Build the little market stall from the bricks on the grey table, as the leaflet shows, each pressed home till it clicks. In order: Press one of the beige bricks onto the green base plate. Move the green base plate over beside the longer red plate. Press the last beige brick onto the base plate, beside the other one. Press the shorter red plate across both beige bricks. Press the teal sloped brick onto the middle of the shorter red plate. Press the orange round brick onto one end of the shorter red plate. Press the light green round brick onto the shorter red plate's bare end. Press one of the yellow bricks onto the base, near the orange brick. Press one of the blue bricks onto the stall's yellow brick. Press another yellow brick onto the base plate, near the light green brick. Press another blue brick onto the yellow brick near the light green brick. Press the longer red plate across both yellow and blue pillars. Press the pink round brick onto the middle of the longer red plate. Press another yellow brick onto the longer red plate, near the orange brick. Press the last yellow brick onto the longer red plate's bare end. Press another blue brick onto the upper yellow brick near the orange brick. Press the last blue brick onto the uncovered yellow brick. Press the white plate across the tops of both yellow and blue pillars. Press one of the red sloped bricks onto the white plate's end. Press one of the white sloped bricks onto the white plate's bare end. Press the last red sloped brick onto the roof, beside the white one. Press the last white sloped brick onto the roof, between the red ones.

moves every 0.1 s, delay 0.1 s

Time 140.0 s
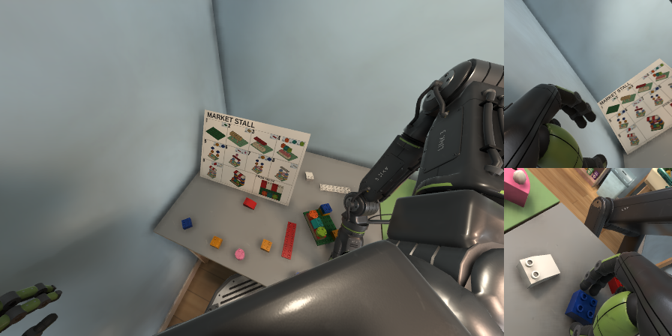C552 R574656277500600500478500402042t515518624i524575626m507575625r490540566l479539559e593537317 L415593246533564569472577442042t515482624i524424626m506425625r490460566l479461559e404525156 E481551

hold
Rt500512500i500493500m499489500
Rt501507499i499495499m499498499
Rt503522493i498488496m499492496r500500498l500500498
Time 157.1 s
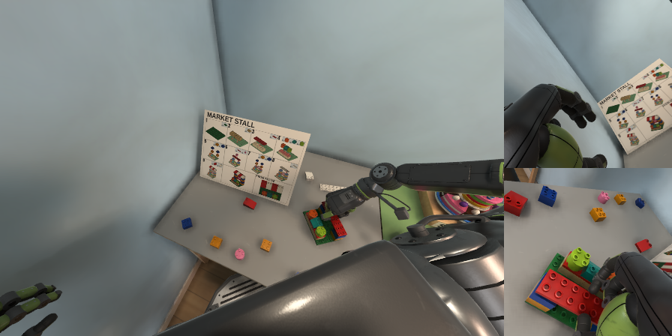C552 R576648310505600495402504480016t517525607i517567608m506545563r490543556l478541551e626547278 L415593246533564569472577442042t515482624i524424626m506425625r490460566l479461559e404524156 E481551

R500504501
hold
hold
hold
R499499501
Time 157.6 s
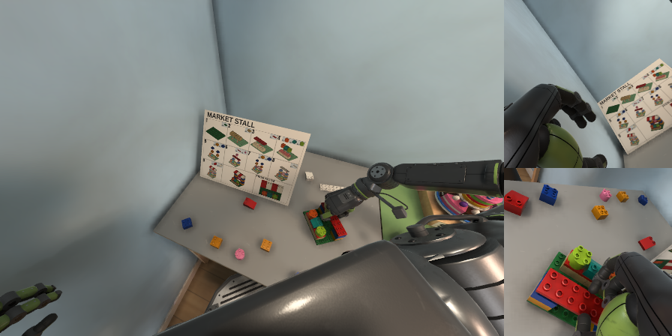C552 R576649310506600495402504480016t517525607i517567608m506545563r490543556l478541551e626548278 L415593246533564569472577442042t515482624i524424626m506425625r490460566l479461559e404524156 E481551

R499497501
hold
R500498500
hold
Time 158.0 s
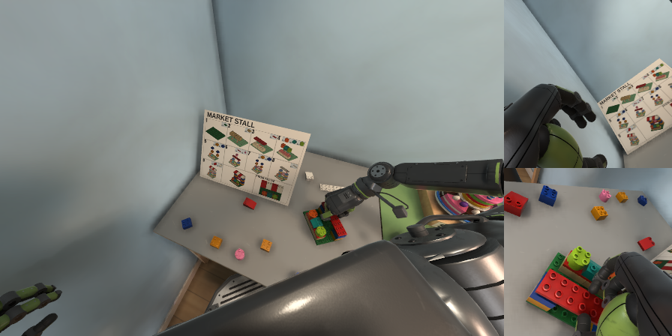C552 R576648310506600495402504480016t517525607i517567608m506545563r490543556l478541551e626547278 L415593246533564569472577442042t515482624i524424626m506425625r490460566l479461559e404524156 E481551

hold
hold
Rt500505497i501495499
hold
R499499500
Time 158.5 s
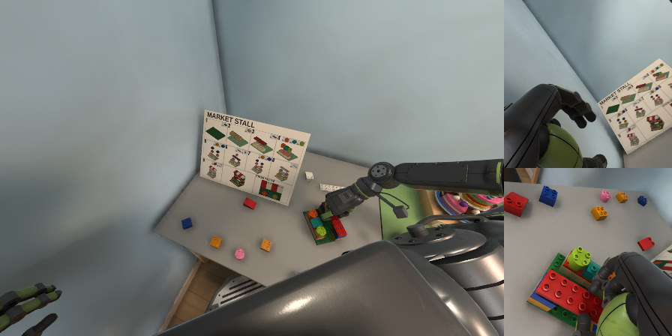C552 R576648310506600495402504480016t517526606i517568608m506545563r490543556l478541551e626547278 L415593246533564569472577442042t515482624i524424626m506425625r490460566l479461559e404524156 E481551

hold
hold
R499500501
hold
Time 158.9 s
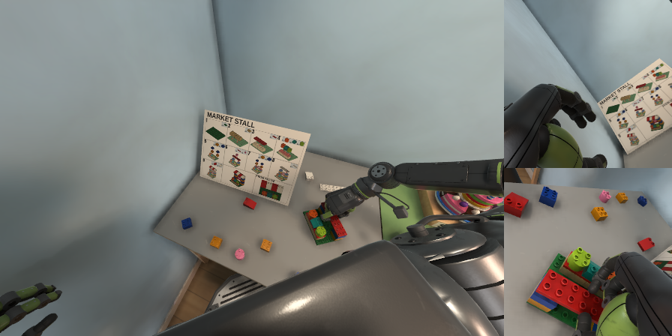C552 R576648310506600495402504480015t517526606i517568609m506545563r490543556l478541551e626547278 L415593246533564569472577442042t515482624i524424626m506425625r490460566l479461559e404524156 E481551

hold
R501500501497501505500
R503500501494502509500
R502502502496501506500t500503498i501493497
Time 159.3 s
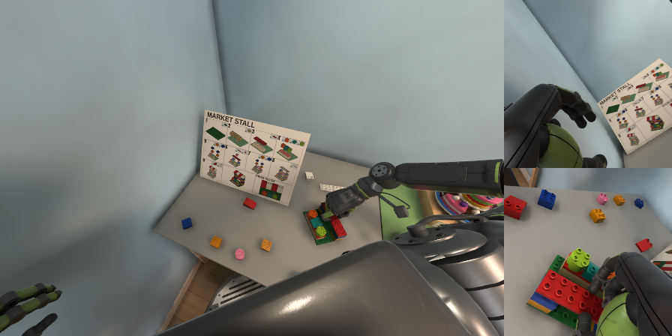C552 R576648309499600490402497481015t517526606i517568609m506545563r490543556l478541551e626548278 L415593246533564569472577442042t515482624i524424626m506425625r490460566l479461559e404524156 E481551

R500503502499500502500
R499502501
hold
hold
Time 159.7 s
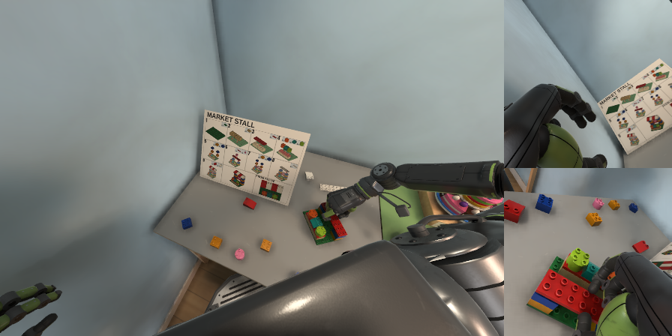C552 R576649310497599490402495481015t518526606i518568609m506545563r490543556l478541551e626549279 L415593246533564569472577442042t515482624i524424626m506425625r490460566l479461559e404524156 E481551

hold
Rt500502500i500496499
Rt500500501i500499500
Rt500498500i500502500
Rt500495500i500505500
Rt499493501i499508499m500499503r500499502l500499502
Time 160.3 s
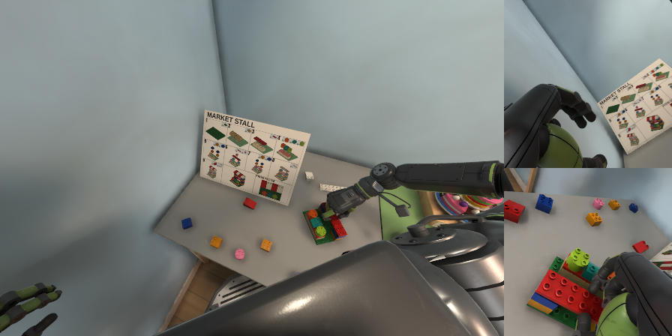C552 R576649310497599490402495481016t517525606i517568609m506545563r490543556l478541551e626549279 L415593246533564569472577442042t515482624i524424626m506425625r490460566l479461559e404525156 E481551

R500500500t499496500i499506499m500499507r500497503l500499504
Ri499502499m500498507r500499505l500499503
Rm500500506r500499503l501499505
R499495500503500499500m500500505
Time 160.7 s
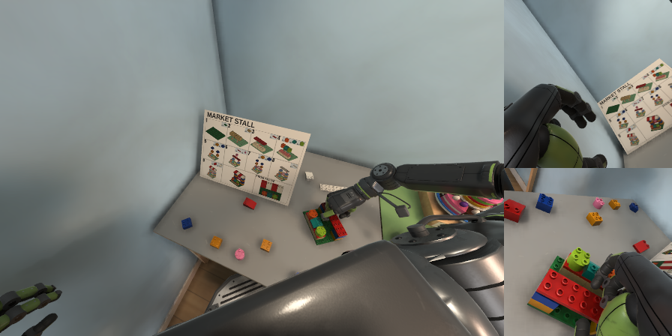C552 R576649309497599490402495481024t517520606i516575608m506543569r490541560l478540555e626549279 L415593246533564569472577442042t515482624i524424626m506425625r490460566l479461559e404524156 E481551

R499487499508500497500r500499505l501499504
R499486499509500497500l500500502
R499492500m500500501r500500504
Rr500500502l500500501
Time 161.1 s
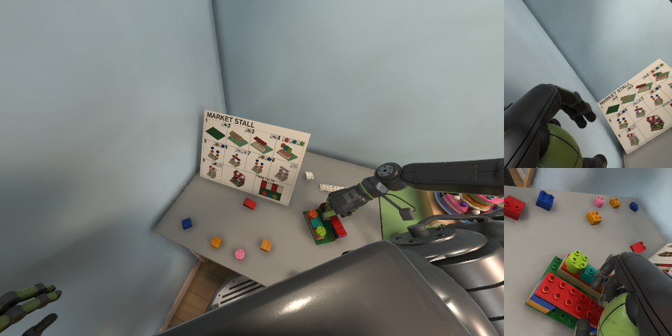C552 R576645309500600499402500481024t517520606i516575608m506543574r490540565l479539559e626542276 L415593246533564569472577442042t515482624i524424626m506425625r490460566l479461559e404524156 E481551

hold
hold
hold
R498500502501501500500t501505500i501494500
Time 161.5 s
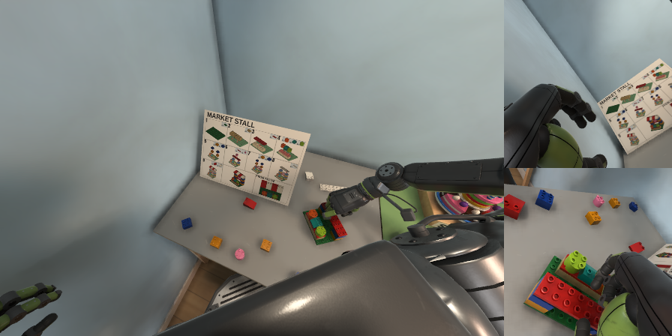C552 R576645309500600499402500481024t517520606i516575608m506543574r490540566l479539560e626542276 L415593246533564569472577442042t515482624i524424626m506425625r490460566l479461559e403524156 E481551

R497501503t501511500i501488500
Ri502488500
R499501502t500509500i501488500
R499504501t500505500i501495500
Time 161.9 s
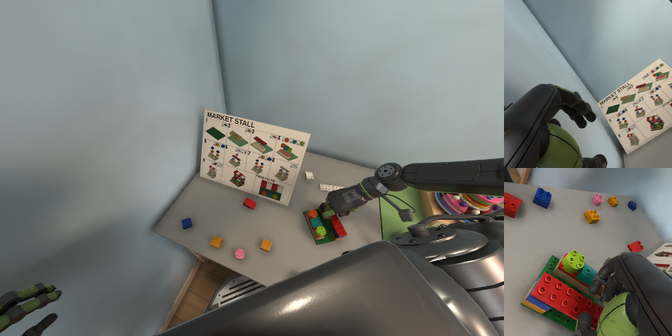C552 R576645310500600500402500482009t517529606i518563608m506543574r490540566l479539560e626543276 L415593246533564569472577442042t515482624i524424626m506425625r490460566l479461559e404524156 E481551

R499508501t500504500i500495500
R500511500t500505500
R501513500t500496499i500496499r500500499l500500499
R501516499499500499500t501498500i501495499m500500497r500500497l500500497
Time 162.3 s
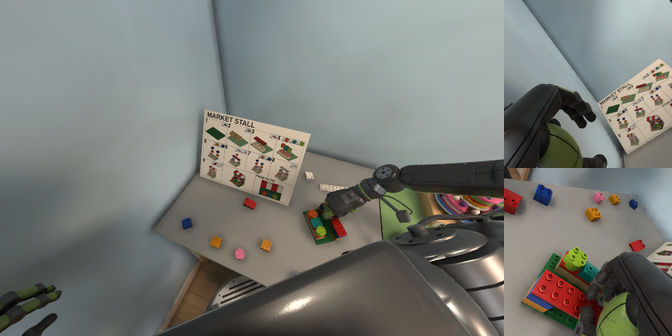C552 R576648311500600501402500482000t517536605i518558607m506543574r490540566l479539560e626546278 L415593246533564569472577442042t515482624i524424626m506425625r490460566l479461559e404525156 E481551

R502516499t501499500i501494499l501500497
R504515498m500500497r500500497
R505513498m500500497r500500497l501501497
R505506499m500500497
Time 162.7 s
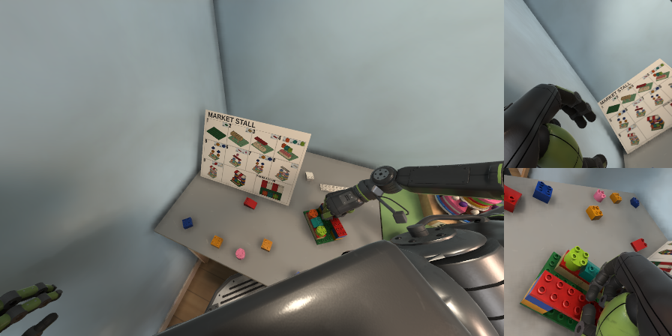C551 R576649311500600501402501482000t518536602i519555604m506543571r490540563l479539557e627547278 L415593247533564569472577442042t515482624i524424626m506425625r490460566l479461559e404525157 E481551

R504499500m500500497r500500497
R503498501t500499502m500500497r500500497l500500498
Rt500501501m500500497l500500498
Rm500500497r500501497l500500498
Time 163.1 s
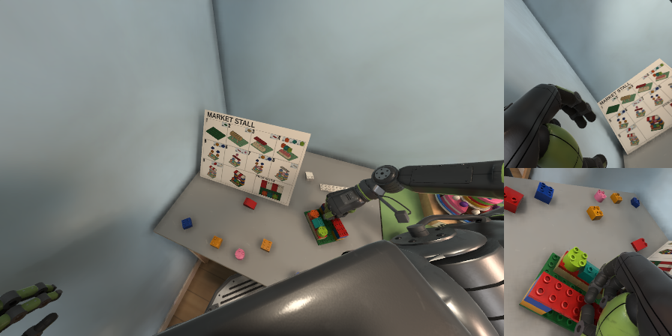C552 R576649310501600500402501482000t518535604i520552606m506543567r490540559l479540554e626545277 L415593246533564569472577442042t515482624i524424626m506425625r490460566l479461559e403524156 E481551

Ri500501500l500501498
R499499500m500501498
R499494501t500497502i499506501m500500501r500500502l500500501
R499488501t499490502i498515502m500500506r500499504l501498503
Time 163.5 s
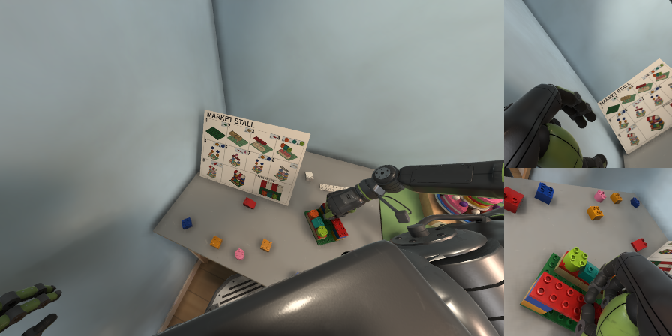C552 R576648310501600500402500482000t518536604i520553606m506544564r491541557l478541552e626545277 L415593246533564569472577442042t515482624i524424626m506425625r490460566l479461559e404524156 E481551

R499481501t499485502i497520502m500501508r500499507l500499505
R500476501t499487501i498516501m500501507
R500472501m500500505l500500502
R499472500r500500502l500500502
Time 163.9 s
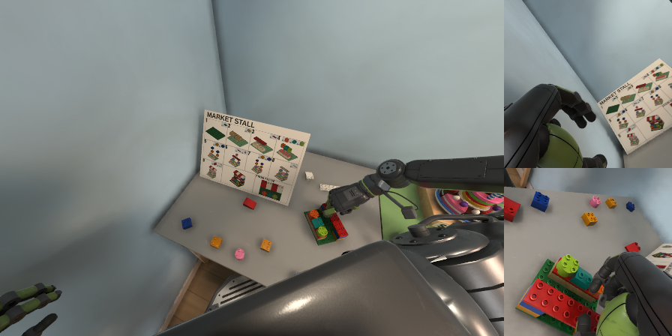C552 R576639310501600500402501482022t517521607i517573608m506544572r491540564l478540556e626537274 L415593246533564569472577442042t515482624i524424626m506425625r490460566l479461559e404524156 E481551

R499482500
Rr499500502l500500502
R500499501
hold
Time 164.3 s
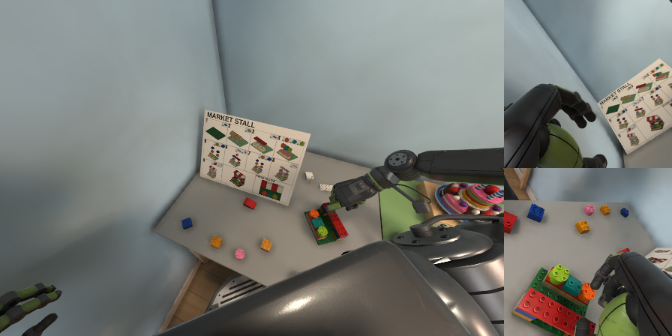C552 R576633310500600500402500482024t517520607i517574608m506543574r490540566l478540558e626534272 L415593246533564569472577442042t515482624i524424626m506425625r490460566l479461559e404524156 E481551

hold
Rt500498503i500503505m500500504l501500501
Rt502490512i501513514m499505522
Rt500479516i502524516m498527543
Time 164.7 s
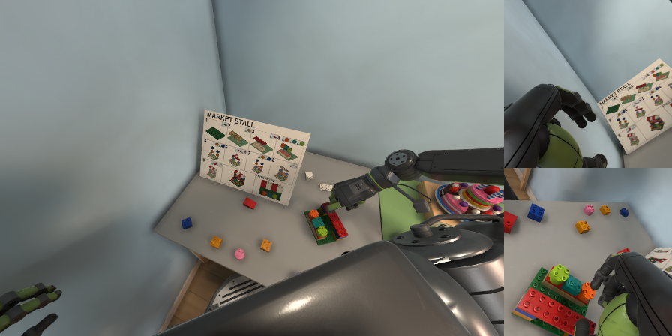C552 R576633310500600500402500482029t517517611i516579615m506543581r490540566l479539559e626534272 L415593246533564569472577442042t515482624i524424626m506425625r490460566l479461559e404524156 E481551

Rt499473513i504526510m499552545
Rt499478505i505514504m499556528
Rt498488500i505504501m502535508
Ri504502500m502517500
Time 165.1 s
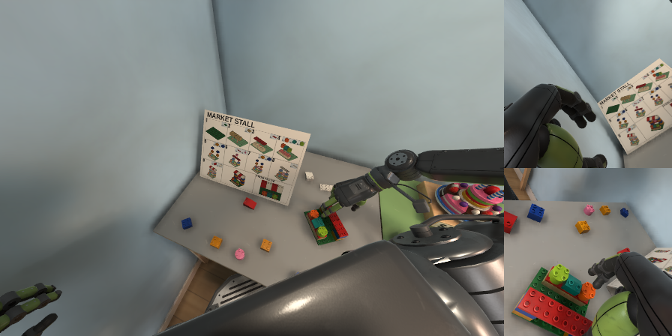C552 R576633310500600500402500482096t516489623i522603625m505600626r490540566l479540560e626534272 L415593246533564569472577442042t515482624i524424626m506425625r490460566l479461559e404524156 E481551

hold
R497500500500499500500t499505501i501495500m501494499
R488500497500497500500t500511501i500487501m500489500
R477499493500494500500t500515501i500486501m500489500
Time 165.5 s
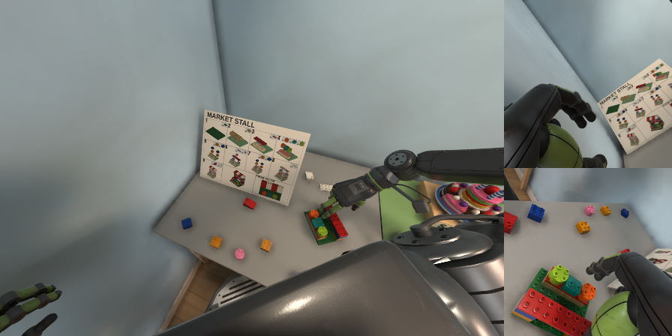C552 R575633310500600500402500481095t515491624i524601625m506601625r490540566l479539560e626534272 L415593246533564569472577442042t515482624i524424626m506425625r490460566l479461559e404524156 E481551

R464499489500491500500t500513500i500488500m500488500
R455500486500489500500t500511500i500489500m500488500
R450500484500488500500t500513500i500490500m500488500
R449500483500487501500t500513500i500489500m500488500
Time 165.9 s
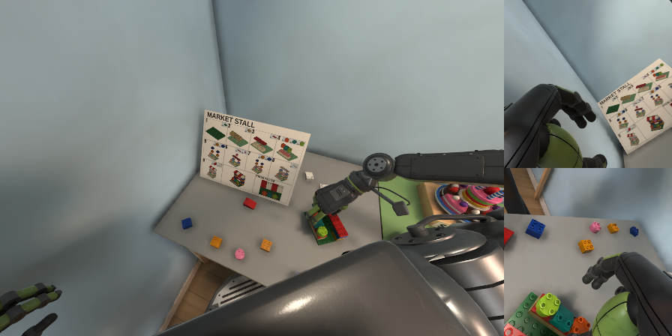C552 R558633305501600500406501467063t515507624i524584626m506585625r490540566l479539560e626540276 L415593246533564569472577442042t515482624i524424626m506425625r490460566l479461559e404524156 E481551

R449502483500487501500t500504500i500499500m500499500
R450503484500488500500t500501500i500496500m500496500
R450505485501488500500t500498500i500499500m500499500
R450507485501488500500t500504499i500495499m500496499r500501499l500500499
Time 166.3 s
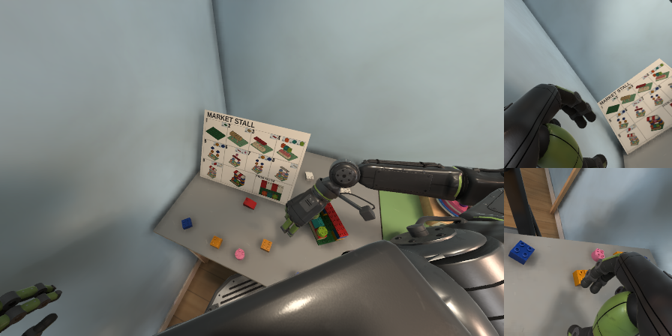C552 R533635296500600500415500448048t515515625i524577626m506578625r490540566l479539560e620572287 L415593246533564569472577442042t515482624i524424626m506425625r490460566l479461559e404524156 E481551

R450509485500488500500t500504500i500498500m500497500r500501500l500499500
R450511485500488500500i500497500m500498500r500500499
R450513484500486500500i500500501r501500500
R451513484500486501500i500501500
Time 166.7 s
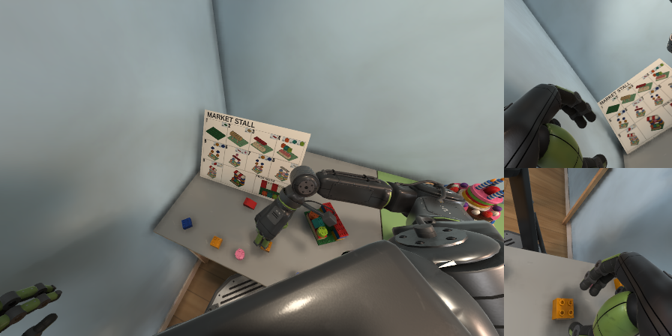C552 R514640290500600500424501435041t515518624i524574626m506575625r490540566l479539560e606592294 L415593246533564569472577442042t515482624i524424626m506425625r490460566l479461559e404524156 E481551

R455513486500487501500i500501500
R461513487500489501500
R471512490500493501500r499500500
R481510494
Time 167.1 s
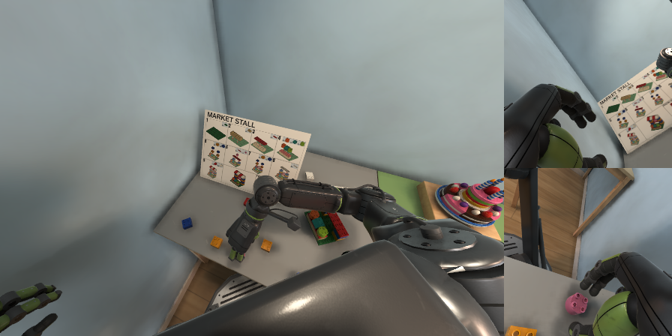C552 R495646283500600500438500421042t515518625i524575626m506575625r491540566l479539560e580608301 L415593246533564569472577442042t515482624i524424626m506425625r490460566l479461559e404524156 E481551

R491506498
hold
hold
hold
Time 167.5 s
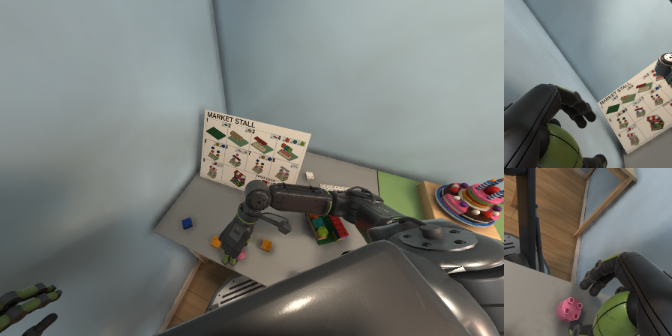C552 R492648282500600500438500421042t515518625i524575626m506575625r490540566l479539560e578609301 L415593246533564569472577442042t515482624i524424626m506425625r490460566l479461559e404524156 E481551

hold
hold
R501499500
R502499500
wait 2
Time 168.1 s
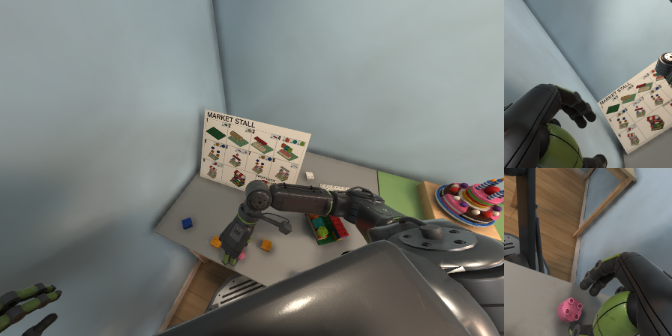C552 R492648282499600500438500421042t515518625i524575626m506575625r490540566l479539560e578609301 L415593246533564569472577442042t515482624i524424626m506425625r490460566l479461559e404524156 E481551

hold
R501508500499501499500
R501516500
R501518500
R501515500
